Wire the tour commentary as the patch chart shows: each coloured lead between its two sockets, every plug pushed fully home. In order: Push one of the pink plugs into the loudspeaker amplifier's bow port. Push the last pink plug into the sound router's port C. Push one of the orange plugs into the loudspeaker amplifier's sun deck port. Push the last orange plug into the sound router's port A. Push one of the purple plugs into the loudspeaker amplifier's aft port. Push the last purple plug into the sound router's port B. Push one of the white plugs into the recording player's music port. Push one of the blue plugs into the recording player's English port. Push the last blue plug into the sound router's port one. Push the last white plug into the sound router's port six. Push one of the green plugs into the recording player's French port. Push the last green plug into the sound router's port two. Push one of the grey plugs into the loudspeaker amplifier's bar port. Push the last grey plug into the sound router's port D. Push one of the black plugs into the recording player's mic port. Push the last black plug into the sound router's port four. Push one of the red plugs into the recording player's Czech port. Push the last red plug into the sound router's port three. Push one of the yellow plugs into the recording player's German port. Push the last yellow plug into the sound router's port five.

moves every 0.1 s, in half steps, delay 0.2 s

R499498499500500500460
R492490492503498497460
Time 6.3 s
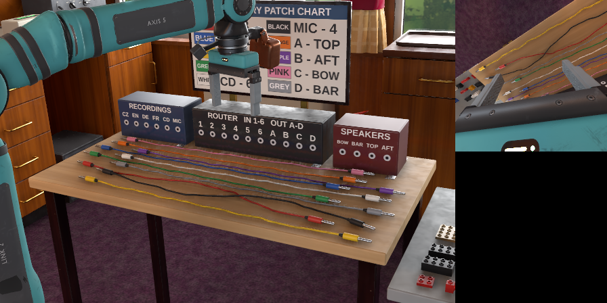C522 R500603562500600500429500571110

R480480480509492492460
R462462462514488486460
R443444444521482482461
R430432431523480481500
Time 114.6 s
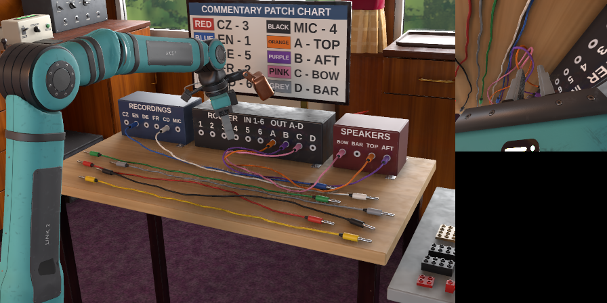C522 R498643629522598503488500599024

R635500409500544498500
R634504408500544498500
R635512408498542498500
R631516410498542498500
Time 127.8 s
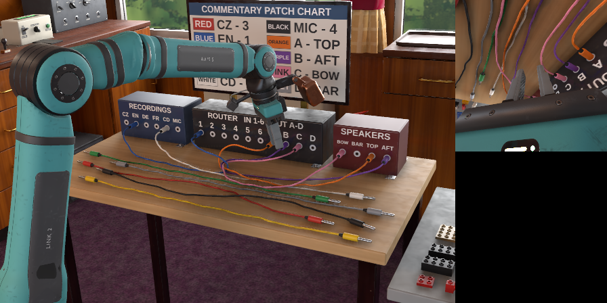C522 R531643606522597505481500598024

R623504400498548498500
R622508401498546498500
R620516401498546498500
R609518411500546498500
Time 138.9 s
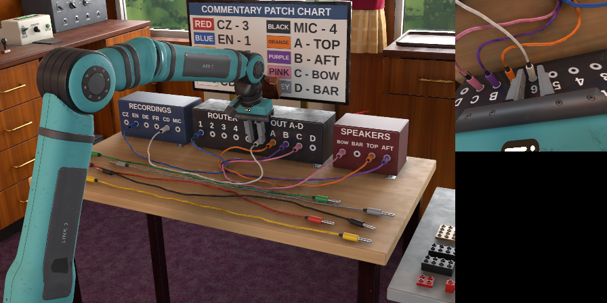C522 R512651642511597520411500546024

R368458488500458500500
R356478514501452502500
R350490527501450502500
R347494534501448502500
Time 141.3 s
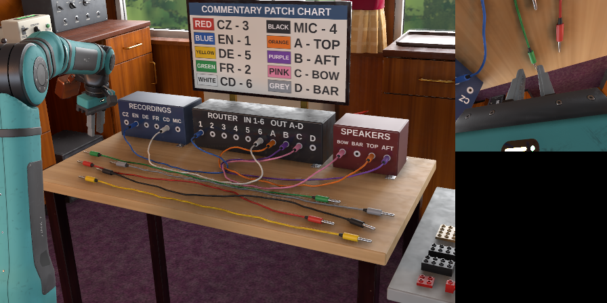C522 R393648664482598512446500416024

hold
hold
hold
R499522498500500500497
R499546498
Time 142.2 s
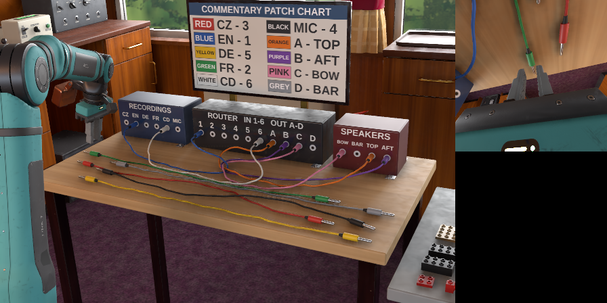C522 R391655665481597512449500414021

R499530498
R499520498
R499512498
R501508497
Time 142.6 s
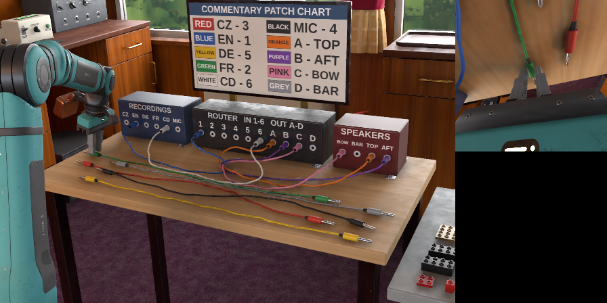C522 R391663665481598511449500414016

R501504497
hold
hold
R501498497500500500484
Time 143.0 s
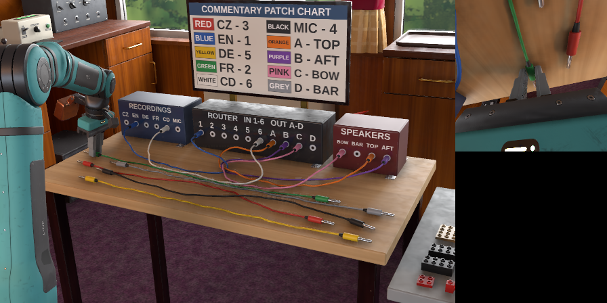C522 R391665665481597512449500414016

hold
hold
hold
hold
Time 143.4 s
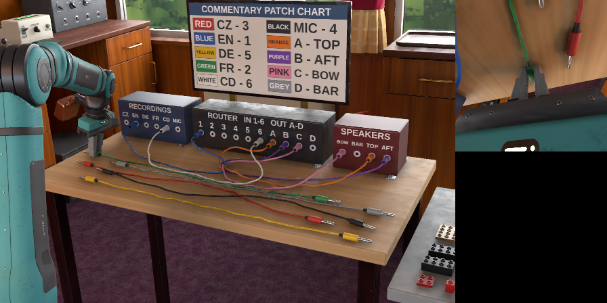C522 R391665665481598512449500414012

hold
R502488499
R506476499
R512460500500510500500
R517446501500524500500
R523438503500538500500
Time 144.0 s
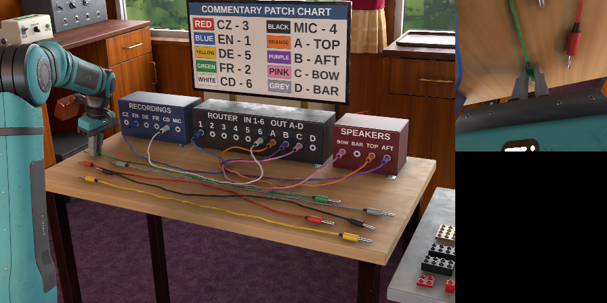C522 R392663665481598511449500414012

R528436503500548500500
R534438502500552500500
R541442502502554499500
R549448503501554499500
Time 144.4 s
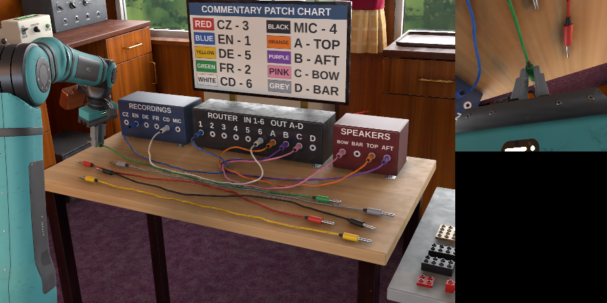C522 R395655665483598514433500425012

R557458500501556499500
R563470501501556498500
R567480501500556500500
R570490503501556498500
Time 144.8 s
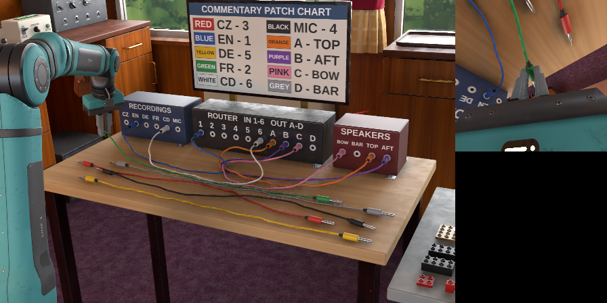C522 R401648666488598518417500444012

R570498507500556500500
R568506511501556498500
R565512520501556498500
R562516526500556498500
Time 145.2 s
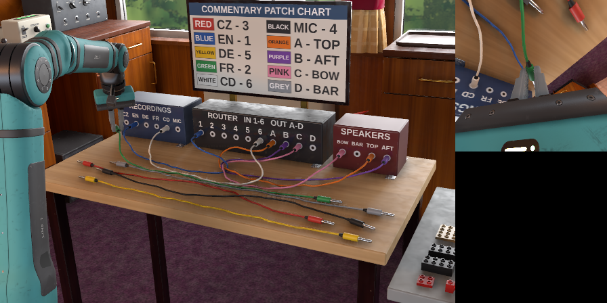C522 R411646667493598521404500471012

R556518532500556498500
R549520538500556500500
R544522542502556500500
R537522541502556500500
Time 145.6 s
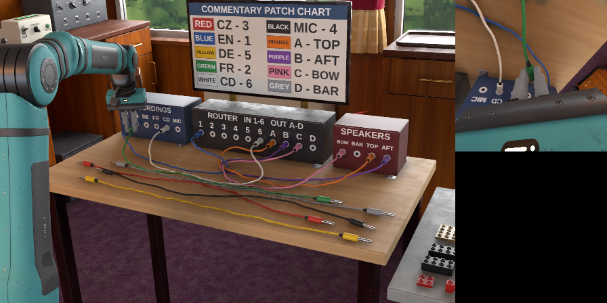C522 R422649671501598522400500504012

R532520536502554498500
R523514528500548498500
R516508518499540498500
R510504509500528500500
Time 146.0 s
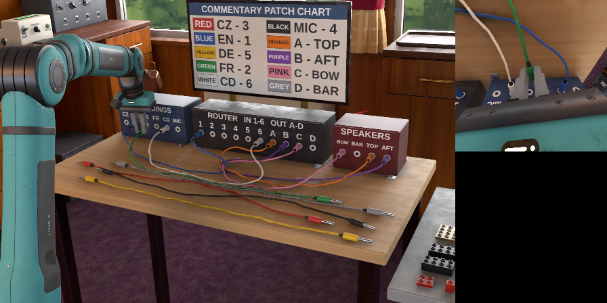C522 R427653677506598521404500529012

hold
hold
hold
hold
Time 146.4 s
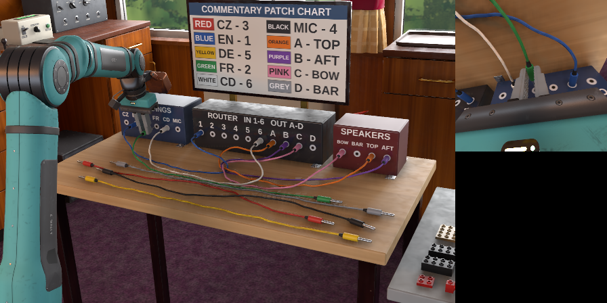C522 R429654679510598519411500546012

hold
R501496502
R504496507
R506496511
R509496513
R509496513
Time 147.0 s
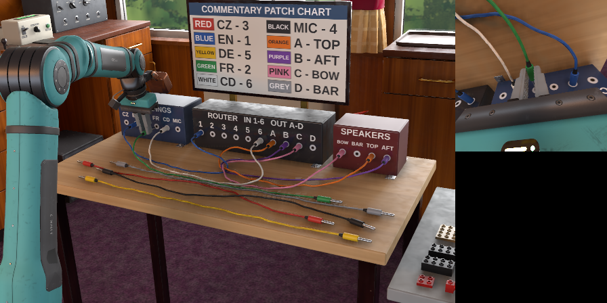C522 R430654680510598519412500547012

R509496513
R510496515
R510496519
R510496519
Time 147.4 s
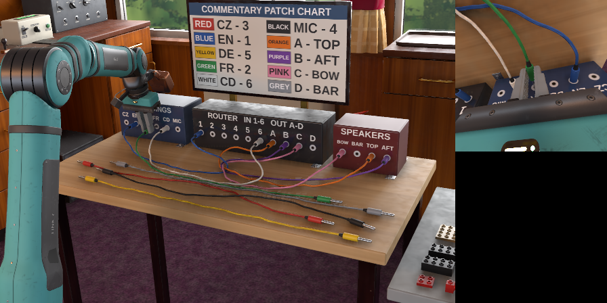C522 R431654682510598519412500547012

R511496521
R512498523
R511498521
R512498523
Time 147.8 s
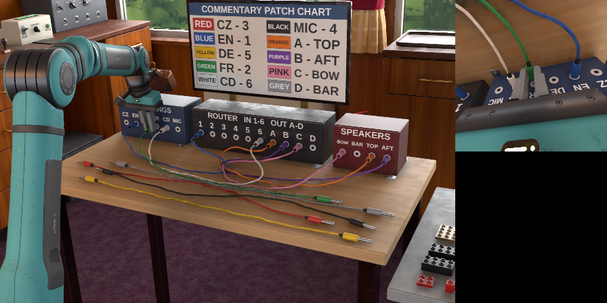C522 R432654685510598519412500547012

R511498521
R508498516
hold
hold
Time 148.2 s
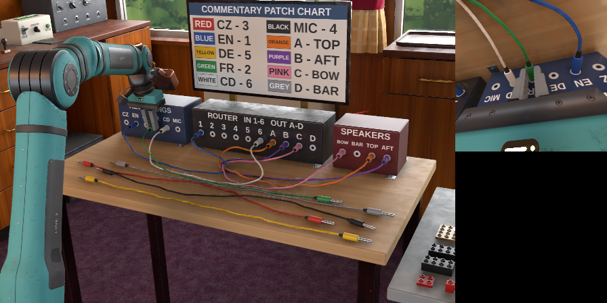C522 R434654688510598518412500547012

hold
R502498504
R501498502505500497512
R500498500
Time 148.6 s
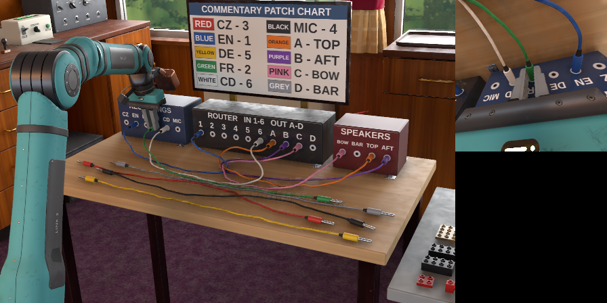C522 R434654688510598517412501547012

hold
hold
R498490492
R492480481
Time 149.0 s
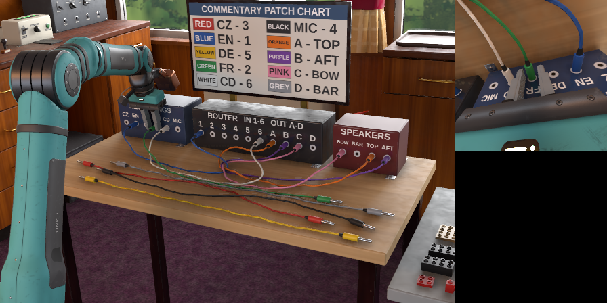C522 R434654689511598519412501547024

R487466464501502502500
R493446431501508502500
R506436401500518500500
R540442385500528500500
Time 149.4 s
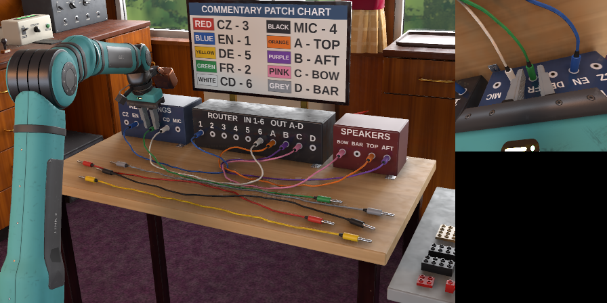C522 R433651685511597520412500548024

R570456381500536500500
R598476385500540500500
R612490388500542500500
R618494391500542500500
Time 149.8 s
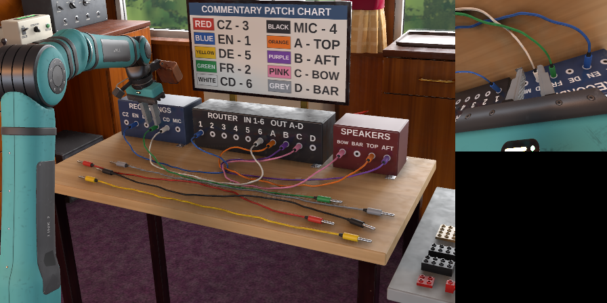C522 R441644668514597518421500561024

R621496392499542498500
R622496393499542499500
R623496393499542499500
R623496392498544499500
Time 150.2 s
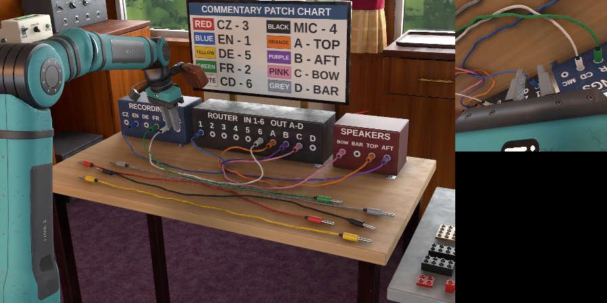C522 R456643654516597515434499575024

R623498392498544499500
R622498391498544499500
R622498392498542499500
R624498392498542499500
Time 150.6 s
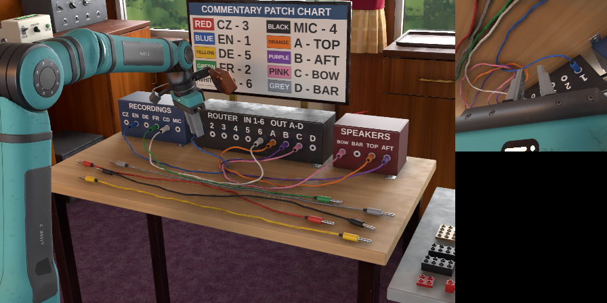C522 R477643636520598510455500589024

R623498392499542497500
R623496392501542498500
R622496391501542498500
R622496392500544500500
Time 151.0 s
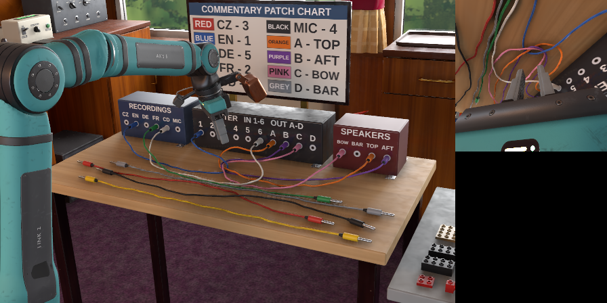C522 R495643620521598506476500597024

R623498391498544500500
R621498393498544498500
R622498393498542498500
R622500392498542498500
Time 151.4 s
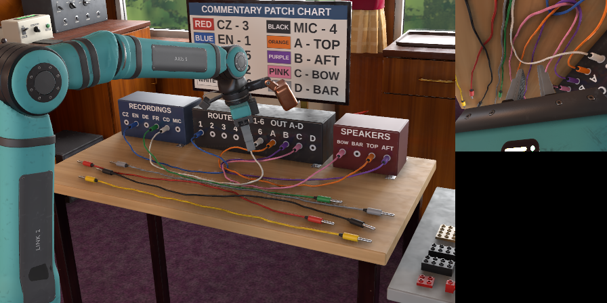C522 R513643604522598501498499600024

R622504391498542498500
R621512392498542498500
R618518396500544498500
R607518405500544498500
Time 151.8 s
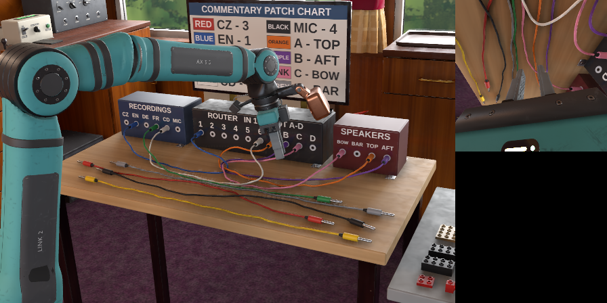C522 R532644588522598496520500598024

R592518416499542498500
R569516435497538499500
R549512455497530499500
R530506473499520498500
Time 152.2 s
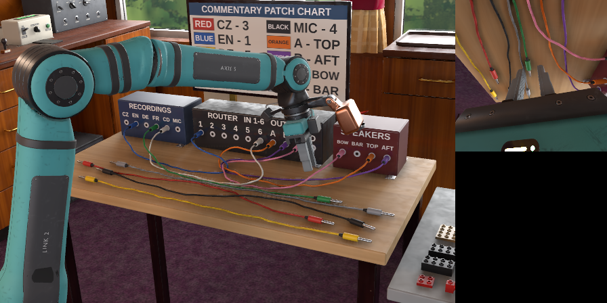C522 R545647576521597492539499592024

R513500487500512500500
hold
hold
hold
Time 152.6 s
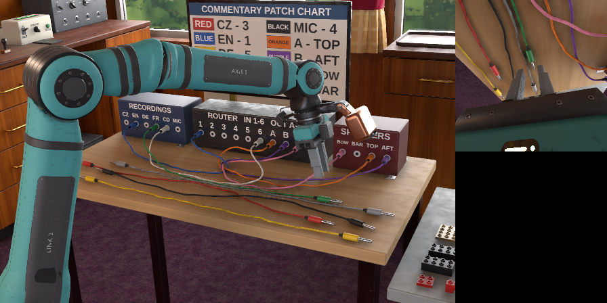C522 R550648572520597489549500587024

hold
hold
hold
R497498502
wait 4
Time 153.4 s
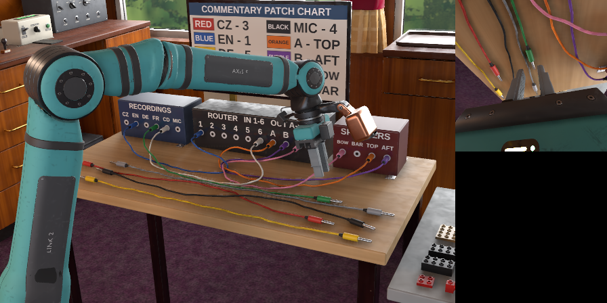C522 R550648572519597489550500587024

R499522498500498500497
R501546497500494500500
R502570496500492500500
R503576498499492498500
R501564497
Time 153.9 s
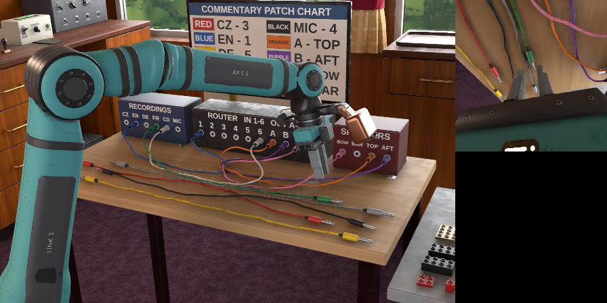C522 R550650572519597489549500587021

R499548498499498498494
R497532499
R497520499
R498512501
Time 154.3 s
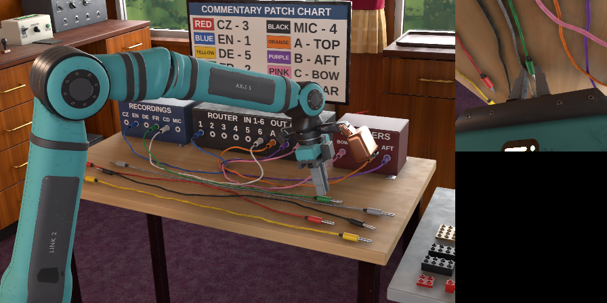C522 R551661571520597489546500589015

R498508501
hold
R497502499
hold
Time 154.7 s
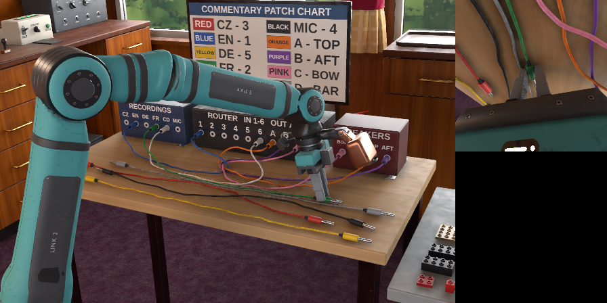C522 R551664571520597489546500589015

R497498499500500500485
hold
hold
hold
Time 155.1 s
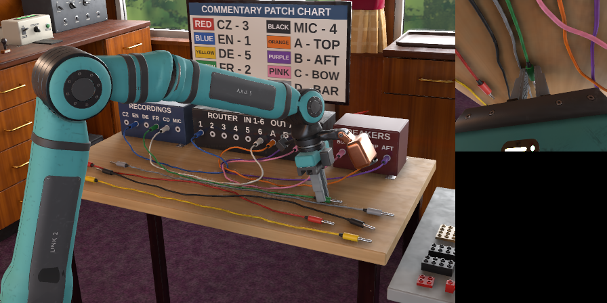C522 R551665571520597489546500589013

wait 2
R490480507
R478458518500498500500
R463424533500488500500
R448398547500478500500
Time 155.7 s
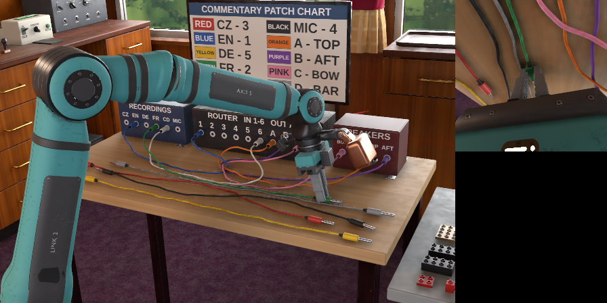C522 R550664572520597489546500589013

R436386559500464500500
R424386569502456499500
R411402578503450501500
R400418583503448501500
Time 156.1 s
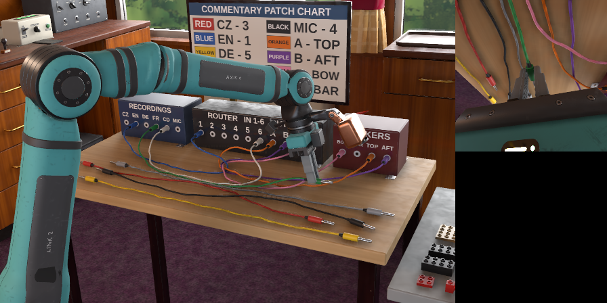C522 R544652577521597491538501592013

R390444590501448502500
R384466594500448500500
R379486596500448500500
R376500597500448500500
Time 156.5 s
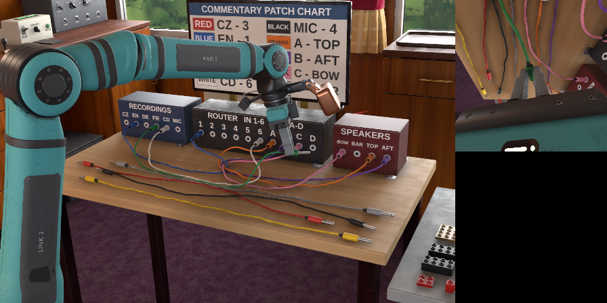C522 R529638591523597497509500600013

R375506597502448502500
R374508596502448502500
R376510597502448502500
R375510595502448500500
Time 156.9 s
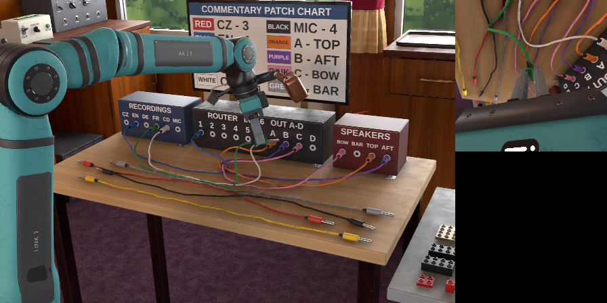C522 R513638604523597502485501599013

R376510597502448501500
R377512597502448501500
R384516604502448501500
R393526608501448503500
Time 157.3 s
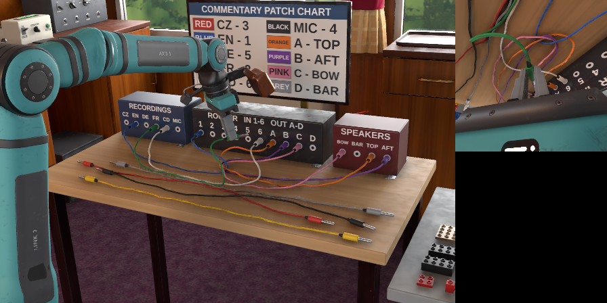C522 R492639621521597509456501590013

R414540619501448503500
R438552623500448503500
R466558615502446501500
R487558601501448501500
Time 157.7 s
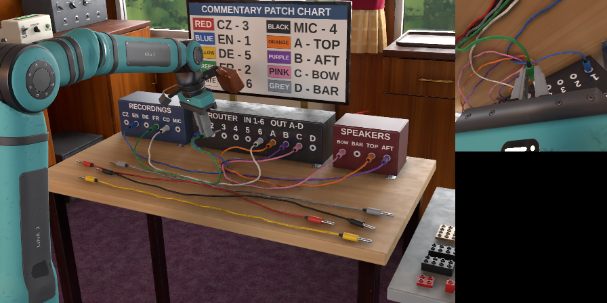C522 R476643637518597514433501575013

R502546577503454500500
R506536553503462500500
R507522532503474501500
hold
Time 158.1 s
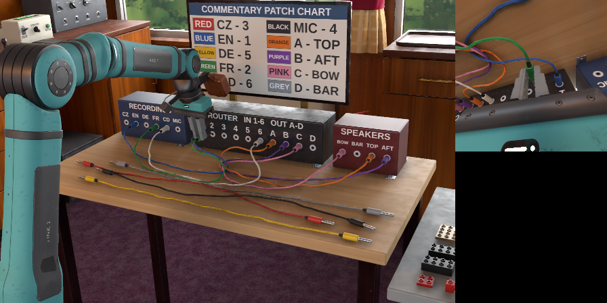C522 R474652653513597518416501554013

hold
hold
hold
hold
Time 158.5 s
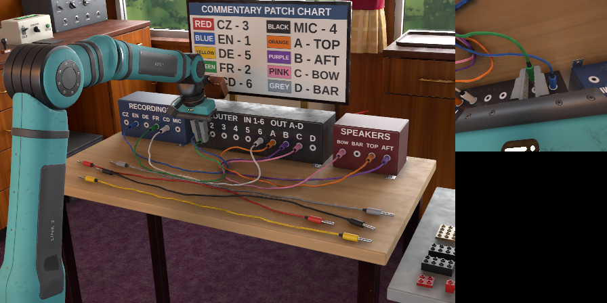C522 R474654656511597520412500547013

hold
hold
R502496495
hold
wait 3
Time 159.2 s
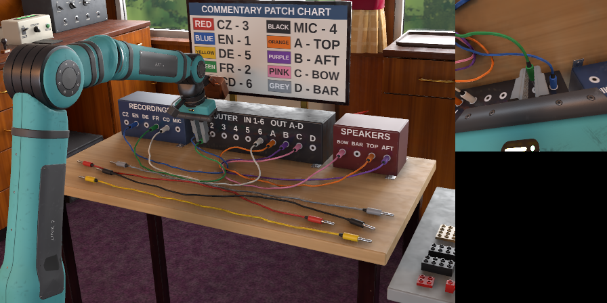C522 R474654655511597520412500547013

R503496501
R505496504
R506496508
R508496511
R508496511
R509496513
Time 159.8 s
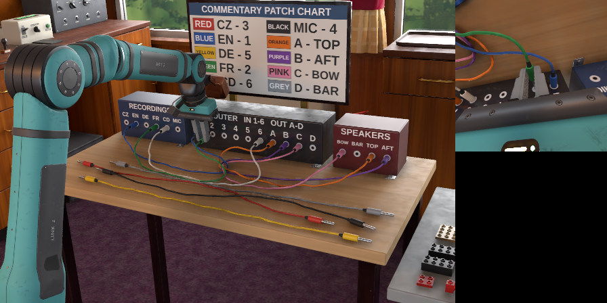C522 R475654656511597520412500547013

R510496515
R511498517
R512498518
R513498520
